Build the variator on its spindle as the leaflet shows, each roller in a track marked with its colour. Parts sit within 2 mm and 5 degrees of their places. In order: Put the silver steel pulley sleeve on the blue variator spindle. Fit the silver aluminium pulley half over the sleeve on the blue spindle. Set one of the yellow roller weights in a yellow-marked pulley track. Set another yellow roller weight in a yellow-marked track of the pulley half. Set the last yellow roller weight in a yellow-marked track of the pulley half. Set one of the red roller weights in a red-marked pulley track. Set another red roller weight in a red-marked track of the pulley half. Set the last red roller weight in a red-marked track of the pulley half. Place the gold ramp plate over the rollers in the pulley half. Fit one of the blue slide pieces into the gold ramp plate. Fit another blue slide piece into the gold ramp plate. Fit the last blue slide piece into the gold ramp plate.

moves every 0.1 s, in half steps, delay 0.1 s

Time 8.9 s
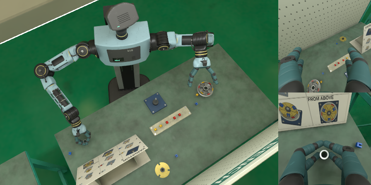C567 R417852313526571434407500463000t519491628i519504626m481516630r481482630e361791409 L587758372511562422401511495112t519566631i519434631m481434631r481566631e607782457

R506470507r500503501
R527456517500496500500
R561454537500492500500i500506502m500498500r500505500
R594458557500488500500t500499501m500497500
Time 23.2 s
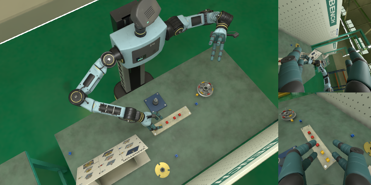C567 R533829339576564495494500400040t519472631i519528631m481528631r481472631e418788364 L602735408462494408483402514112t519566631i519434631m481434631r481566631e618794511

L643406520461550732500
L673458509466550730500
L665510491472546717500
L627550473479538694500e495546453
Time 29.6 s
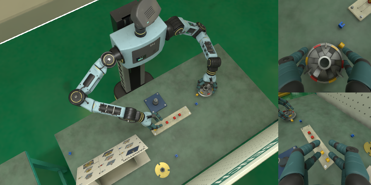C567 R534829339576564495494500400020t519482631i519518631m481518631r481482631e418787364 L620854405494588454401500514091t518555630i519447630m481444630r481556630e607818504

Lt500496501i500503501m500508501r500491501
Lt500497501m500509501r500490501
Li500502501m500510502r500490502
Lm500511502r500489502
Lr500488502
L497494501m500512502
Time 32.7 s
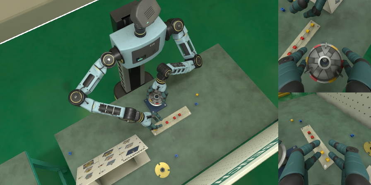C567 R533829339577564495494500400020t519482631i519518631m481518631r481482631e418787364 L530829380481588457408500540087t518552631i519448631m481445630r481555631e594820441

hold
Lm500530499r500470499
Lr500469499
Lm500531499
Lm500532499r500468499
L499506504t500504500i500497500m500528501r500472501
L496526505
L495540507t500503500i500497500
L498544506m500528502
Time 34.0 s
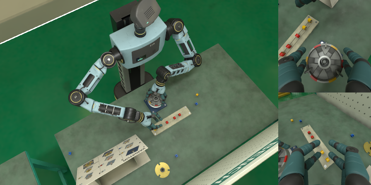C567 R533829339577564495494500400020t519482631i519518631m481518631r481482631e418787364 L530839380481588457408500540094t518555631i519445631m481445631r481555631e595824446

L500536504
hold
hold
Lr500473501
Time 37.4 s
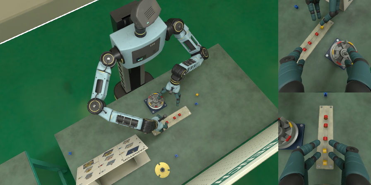C567 R540843342543585531557501418020t519482631i519518631m481518631r481482631e445794353 L554830379479586453408500540112t518564631i519436631m481437631r481564631e608819457

L608496554487500506500
R499506502497498501500 L602498558488500504500
L599498559488500504500e537432644
L597498560487500506500e528412640
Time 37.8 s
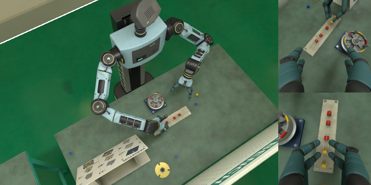C567 R541848343539586532562501421020t519482631i519518631m481518631r481482631e448796353 L572829387476581447408499540112t518564631i519436631m481436631r481564631e616814480

L595498559487500506500
L585498556488500504500
L571498550488502504500e512324584
Re503498499 L564498545490504504500e506274550
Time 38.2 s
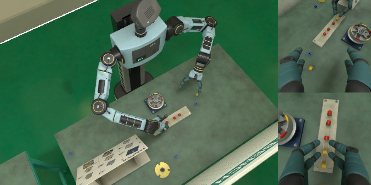C567 R541848343538587532562501422020t519482631i519518631m481518631r481482631e448796353 L588829397473576441408499540112t518564631i519436631m481436631r481564631e620797503

L574498547490502504500e489280528
L595496553488496504500
L608494558486492503500
L603494560485494505500
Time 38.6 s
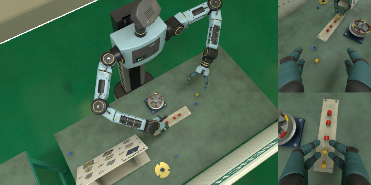C567 R541848343538587532562501422020t519482631i519518631m481518631r481482631e448795353 L600829404470572437409499542112t518564631i519436631m481436631r481564631e619763511

L589496557487498506500
L569498547490500504500
L543500528492502503500
hold
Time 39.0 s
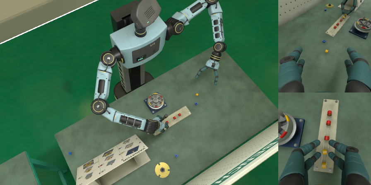C567 R541848343539587532562501422020t519482631i519518631m481518631r481482631e448795353 L616828413470566431408500540112t518564631i519436631m481436631r481564631e614759518

hold
hold
R497498501
hold
hold
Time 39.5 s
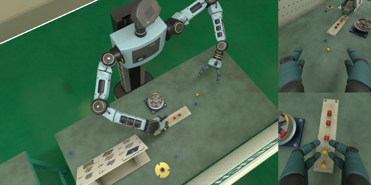C567 R541848343538587532562501422020t519482631i519518631m481518631r481482631e448795353 L619828414469564430409500541112t518564631i519436631m481436631r481564631e614760519

hold
hold
R498498499
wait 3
R497516501499500497500
R497534501497500497500
R495544502497500497500
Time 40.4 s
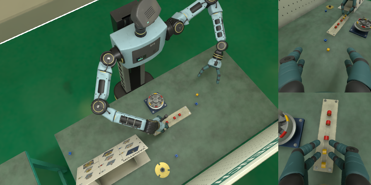C567 R541848343539587531562501422020t519482631i519518631m481518631r481482631e448795353 L619829414469564430409500541112t518564631i519436631m481436631r481564631e614760519

R497540501
R497526501
hold
hold
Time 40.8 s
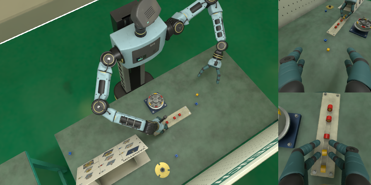C567 R541855343540586531562499422020t519482631i519518631m481518631r481482631e448798354 L619829414469564430409500541112t518564631i519436631m481436631r481564631e614760519

hold
hold
Rt500502499i500497499m500498499r500503499
Rt500507498i500490497m500490497r500510497
Rt500503499i500497499m500497499r500504499
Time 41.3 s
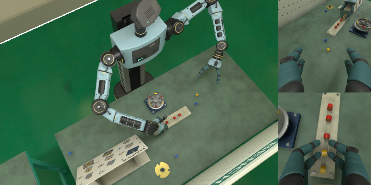C567 R541855343540587530562499422019t519483631i519517631m481517631r481483631e448798354 L619829414469564430409500541112t518564631i519436631m481436631r481564631e614760519

Rt500507498i500490497m500490497r500510497
Rt500510496i500486494m500484493r500516493
Rt500511495i500483492m500481491r500519491
hold
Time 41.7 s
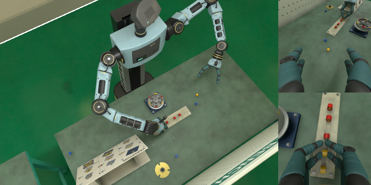C567 R541855343540587530562499422000t519492628i519505627m481513630r481488630e448798354 L619829414469564430409500541112t518564631i519436631m481436631r481564631e614760519

Rt500502499i500495498m500486494r500514494
R499486504498502499500t500496502i500505502m500496499r500504498
R497462507498506499500t500493503i500509503m500500501r500501500
R497442523497520503500m500499500e479468494
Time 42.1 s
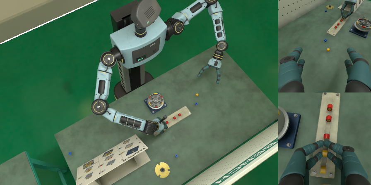C567 R541854343540587530562498421000t519491628i519506627m481513630r481487630e448798354 L619829414469564430409500541112t518564631i519436631m481436631r481564631e614760519

R499432547496542509500t500501499i500499499m500491496r500509496e470462494 L497498503
R500436569495560513500t500509496i500487494m500483492r500517492
R501446584496572516500t500511495i500484493m500481491r500519491
R501454589495576517500
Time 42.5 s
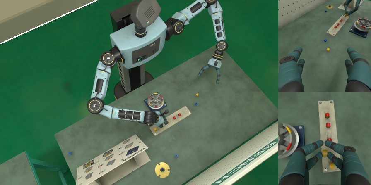C567 R541844350541589517541498409000t519492628i519505626m481513630r481488629e443793354 L618828414469564430409500541112t518564631i519436631m481436631r481564631e614760519

R499460588499578519500t500503499i500495498m500486494r500514494
R500464586500580517500t500496501i500506502m500495498r500504498
R498468585503580519500t500493503i500510504m500499500r500499500
R497474583504578517500i500509503m500499500r500501500
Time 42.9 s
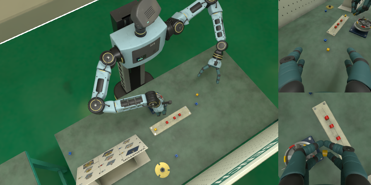C567 R541838364535594499498499400000t519490628i519506627m481513630r481487630e445790352 L618828414469564430409500541112t518564631i519436631m481436631r481564631e614760519

R495482578506574517500t500501500i500499500m500491497r500509497
R496500563506562513500t500509496i500487494m500483492r500517492
R495520545504544510500t500511495i500484492m500481491r500519491e547510501
R496528526502524505500i500487494e525508501
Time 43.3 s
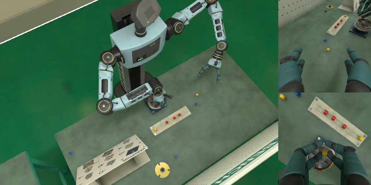C567 R541836376524596489459500409000t519491628i519505627m481513630r481488630e457790351 L619829414469564430409500541112t518564631i519436631m481436631r481564631e614760519

R496522511t500502499i500496498m500486494r500514494
Rt500496502i500506502m500495498r500504498
Rt500493503i500510504m500500499r500501500
Rm500499500r500501500
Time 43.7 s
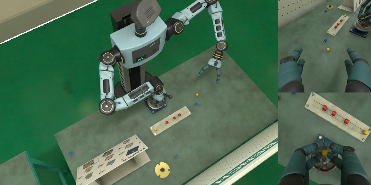C567 R540839378522597488453500412000t519490628i519506627m481513630r481487630e460792351 L618829414469564430409500541112t518564631i519436631m481436631r481564631e614760519

Rt500501500i500499500m500491497r500509497
Rt500509496i500487494m500483493r500517493
Rt500511495i500483492m500481491r500519491
hold
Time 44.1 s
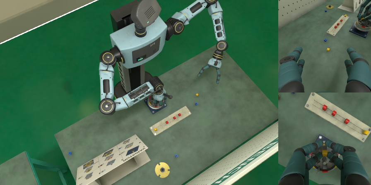C567 R541839378522597489453500412000t519491628i519505627m481513630r481488630e460792351 L619829414469564430409500541112t518564631i519436631m481436631r481564631e614760519

Rt500502499i500496498m500486494r500514494
Rt500496502i500506502m500495498r500504498
Rt500493503i500510504m500499500r500500499
R497502501i500509503r500501500
R497514503500498500500t500501499i500499499m500492496r500509496
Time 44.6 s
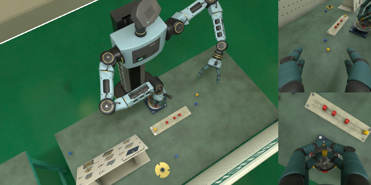C567 R541839378522597489453500412006t519488630i519509628m481514630r481486630e460792351 L619829414469564430409500541112t518564631i519436631m481436631r481564631e614760519

R496526505502496501500t500509496i500487494m500483493r500517493
R496532505t500511495i500484492m500481491r500519491
R497528503i500487494
Rt500502499i500496498m500486494r500514494
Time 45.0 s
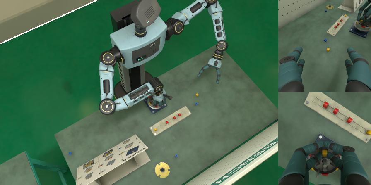C567 R540843379521597490454501411000t519492627i519504626m481512630r481488630e459793352 L619829414469564430409500541112t518564631i519436631m481436631r481564631e614760519

R497508501t500496502i500506503m500496499r500505499
Rt500493503i500510504m500501500r500501500
Rm500500499r500501500
R497500501t500501499i500499499m500491496r500509496
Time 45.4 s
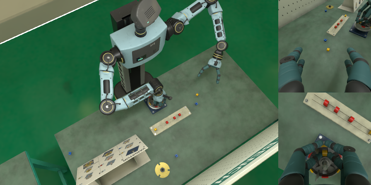C567 R540845379521597490454501411006t519488629i519509628m481514630r481487630e459794352 L619829414469564430409500541112t518564631i519436631m481436631r481564631e614760519

Rt500509496i500487494m500482492r500517492
Rt500511495i500484492m500481491r500519491
Ri500487494
Rt500502499i500496498m500486494r500514493
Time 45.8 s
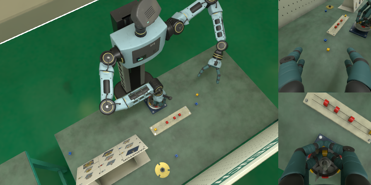C567 R540845379521597490454501411000t519492627i519504626m481513629r481488630e459794352 L619829414469564430409500541112t518564631i519436631m481436631r481564631e614760519

Rt500496502i500506503m500496499r500504499
Rt500495502
Rt500494503i500509504m500499500r500501500
Rt500494502i500509503m500502501r500498501
Rt500495502i500508503m500503501r500497501
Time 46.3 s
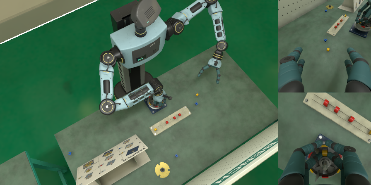C567 R540845379521597490454501411008t519487630i519510629m481514630r481487630e459794352 L619829414469564430409500541112t518564631i519436631m481436631r481564631e614760519

Rm500503501r500496501
Rt500499501
Rm500501500r500499500
hold
R497494501 Lt500494500i500506500m500506500r500494500
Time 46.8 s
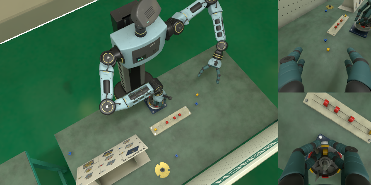C567 R540845379521597490454501411018t519483631i519517631m481517631r481483631e459794352 L619829414469564430409500541112t518564631i519436631m481436631r481564631e614760519

R497474501 Lt500488500i500512500m500512500r500488500
R499452502499498497500 Lt500488500r500488500
R507442505499494497500 Lt500489500i500511500m500511500r500489500
R520446508498486495500 Lt500489500i500511500m500511500r500489500
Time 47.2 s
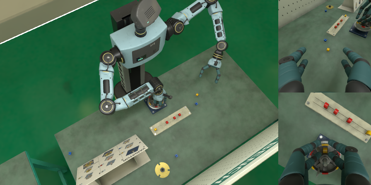C567 R541840379522597490455501411018t519483632i519517631m481517631r481483631e459793352 L619829414469564430409500541090t518553631i519447631m481447631r481553631e614760519

R552464516496472490500 Lt500489500i500511500m500511500r500489500
R582484526492456482500 Lt500489500i500511500m500511500r500489500
R609500535493444475500e561508509 Lt500489500i500511500m500511500r500489500
R622508540493436469500e558508510 Lt500488500i500511500m500511500r500489500
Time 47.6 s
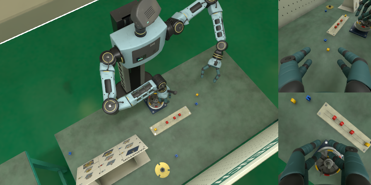C567 R550835382530595491471500404018t519483631i519517631m481517631r481483631e465791352 L618828414469564430409500541065t518540631i519458632m481458631r481542631e614760519

R626512542496432466500 Lt500488500i500511500m500511500r500489500
R626516540499430465500 Lt500488500i500512500m500512500r500488500
R626518540501430464500 Lt500488500i500512500m500512500r500488500
R627518538506430464500 Lt500494500i500513500m500512500r500487500
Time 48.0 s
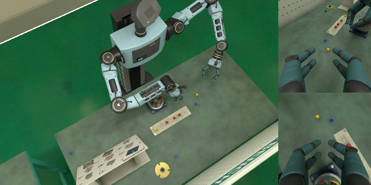C567 R572837389546589505509500400018t519483632i519517631m481517631r481483631e475793354 L619829414469564430409500541039t518526631i519471632m481471632r481529632e614760519

R626518535508430464500 Lt500495499i500506499m500506499r500494499
R625522533511432466500 Lt500497500i500506500m500506500r500494500
R616524529513436468500 Lt500494499i500507498m500507498r500493498
R603528524513444473500 Lt500499500i500501500m500501500r500499500
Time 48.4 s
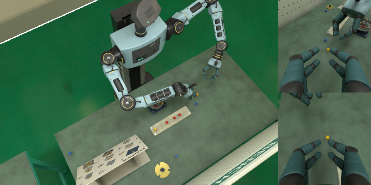C567 R593840395554579529548500412018t519483632i519517631m481517631r481483631e487798360 L619829414469564430409500541023t518519631i519480631m481480631r481520631e614760519

R571534517510462480500 Li500501500m500501500r500499500
R539538511505478487500
R515530506
hold
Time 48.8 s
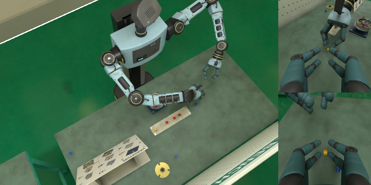C567 R605846398553572545566499425018t519483632i519517631m481517631r481483631e498803370 L619829414469564430409500541020t518518631i519482631m481482631r481518631e614760519

hold
hold
hold
hold
hold
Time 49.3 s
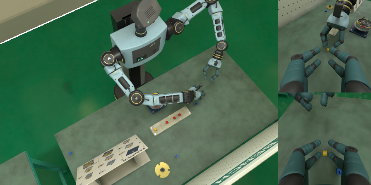C567 R606847398554571546566498425018t519483632i519517631m481517631r481483631e499804371 L619829414469564430409500541020t518518631i519482631m481482631r481518631e614760519

R501518503503500499500t500498500i500502500m500502500r500498500
R505538504504500501500
R505550504504498501500
R503546503
R499532502
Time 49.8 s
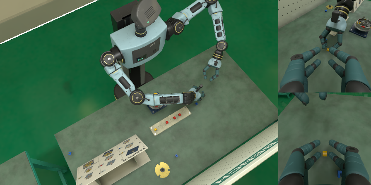C567 R606852399553571547566500425021t519481632i519518631m481518631r481482631e500806373 L618828414469564430409500541020t518518631i519482631m481482631r481518631e614760519

hold
hold
hold
hold
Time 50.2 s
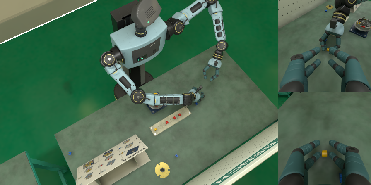C567 R607856399553571547567500425021t519481632i519519631m481519631r481482631e501808375 L619829414469564430409500541020t518518631i519482631m481482631r481518631e614760519

Rt500505500i500495500m500495500r500505500
hold
hold
Rt500505498i500494498m500495498r500506498
R496488500t500501500i500499500m500499500r500501500e500490494
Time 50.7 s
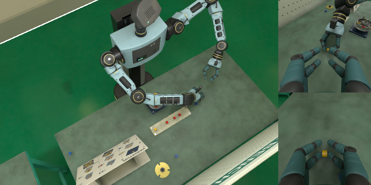C567 R607856399553571547567500425012t519486632i519514631m481515631r481486631e501808375 L619829414469564430409500541020t518518631i519482631m481482631r481518631e614760519

R492472499m500499500r500501500
R473456498497492501500
R446448496496482505500m500498500
R412446493493470508500m500498500
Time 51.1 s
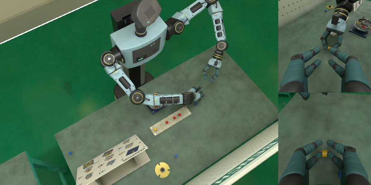C567 R605852399552571548568500427011t519487631i519513631m481514631r481486631e500806373 L619829414469564430409500541020t518518631i519482631m481482631r481518631e614760519

R385444491489460511500
R368444490487454512500m500498500e435468442
R362446490485450511500r500502500e433464445
R357448490485450511500
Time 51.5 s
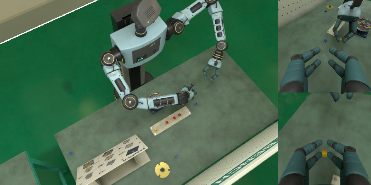C567 R586843397537577552582499442011t519487632i519513631m481514632r481486632e490803364 L618829414469564430409500541020t518518631i519482631m481482631r481518631e614760519

R357448490485450511500r500503499
R357450490483450510500
R357454490484450509500m500498499
R360460489484450507500
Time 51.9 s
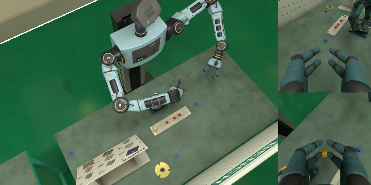C567 R563835396520584551594499466011t519487632i519513631m481514632r481486631e478797356 L619829414469564430409500541020t518518631i519482631m481482631r481518631e614760519

R362468490483450506500
R368488490483454506500m500497499e429476484
R381512491485458505500e433484490
R408534493490468504500r500503499
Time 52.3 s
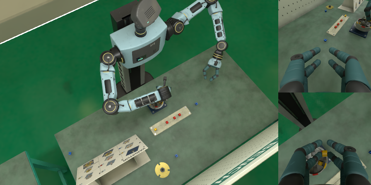C567 R541831394505589545600498492011t519487632i519513631m481514631r481486631e465793352 L618828414469564430409500541020t518518631i519482631m481482631r481518631e614760519

R441548496495478502500
R470544499
hold
R496512500
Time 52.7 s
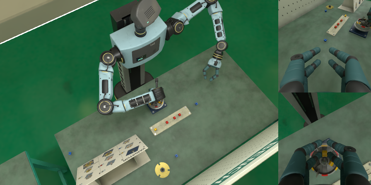C567 R531838393499590543600499504011t519487632i519513631m481514631r481486631e457794352 L618828414469564430409500541020t518518631i519482631m481482631r481518631e614760519

Rm500497498r500503498
hold
Rm500496498
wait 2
R497512501500502500500r500503499
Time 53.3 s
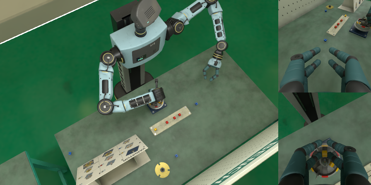C567 R531839393499590543600499505011t519487632i519513631m481514631r481486631e457794352 L619829414469564430409500541020t518518631i519482631m481482631r481518631e614760519

R497526501500504500500
R498532499
R496528499
R497516501500502500500m500496500r500503500
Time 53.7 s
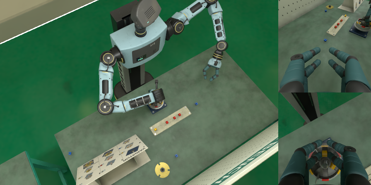C567 R531843393499590543600500503011t519487632i519513631m481514631r481486631e457796353 L619828414469564430409500541020t518518631i519482631m481482631r481518631e614760519

R497508501
Rr500504500
hold
Rr500504499
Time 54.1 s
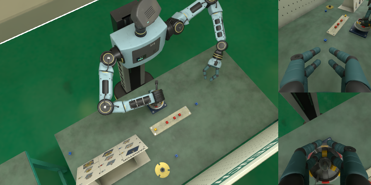C567 R531844393499590543600500502011t519487632i519513631m481513632r481486632e457796353 L619828414469564430409500541020t518518631i519482631m481482631r481518631e614760519

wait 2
Rt500497500i500503500m500500499r500500499
Rm500501499
Rm500502499r500499499
Rm500502499r500499499
Rr500499499
Rr500498500
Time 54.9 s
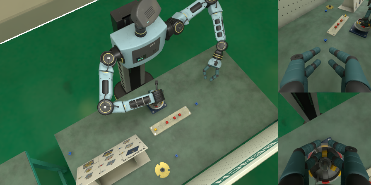C567 R531844393499590543600500502016t519484632i519516631m481515631r481485631e456797353 L619829414469564430409500541020t518518631i519482631m481482631r481518631e614760519

hold
Rm500501501
hold
Rr500498501
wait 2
R497474501r500498501 L481502484501502498500
